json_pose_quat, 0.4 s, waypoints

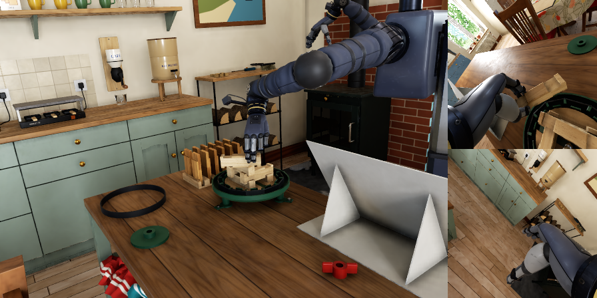R 530 -302 489, 0 0 -100, 100 0 0, 96, tips 15 -12 123, 21 106 124, 4 106 125, -13 107 122, -28 104 102. L 345 518 189, 2 1 -100, 53 -85 0, 20, tips 15 -29 124, 24 -64 125, 7 -64 125, -10 -42 56, -22 -41 51. Base. Camera -306 1357 560, 64 -70 -30, -75 -66 -7
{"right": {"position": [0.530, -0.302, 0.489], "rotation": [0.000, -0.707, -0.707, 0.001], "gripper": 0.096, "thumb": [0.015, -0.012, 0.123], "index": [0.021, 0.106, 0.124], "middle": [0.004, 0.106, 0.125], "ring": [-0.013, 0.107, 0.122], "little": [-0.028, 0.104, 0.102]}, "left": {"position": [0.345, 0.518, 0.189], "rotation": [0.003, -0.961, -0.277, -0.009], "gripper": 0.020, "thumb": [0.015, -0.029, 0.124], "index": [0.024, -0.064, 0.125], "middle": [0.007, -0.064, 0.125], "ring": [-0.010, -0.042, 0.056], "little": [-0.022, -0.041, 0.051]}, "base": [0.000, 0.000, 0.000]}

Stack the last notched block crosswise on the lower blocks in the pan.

{"left": {"position": [0.369, 0.429, 0.245], "rotation": [0.002, -0.998, -0.062, -0.015], "gripper": 0.005, "thumb": [0.018, -0.055, 0.115], "index": [0.022, -0.049, 0.121], "middle": [0.005, -0.051, 0.120], "little": [-0.021, -0.041, 0.051]}}
